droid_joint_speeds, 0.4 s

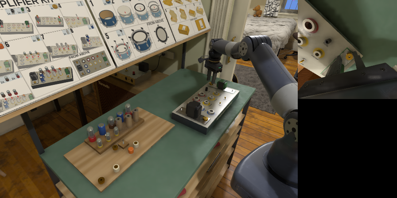R joints 27 75 24 0 81 76, 659 -304 93, 0 0 -100, 97 -23 0, 37. Torso joints 542. Base. Camera -27 611 647, 71 -46 -54, -56 -83 -2

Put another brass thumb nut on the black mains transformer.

[-0.33, -0.57, 0.94, 0.00, -0.37, -0.27, 0.66, 0.000, 0.000, 0.000, 0.000]
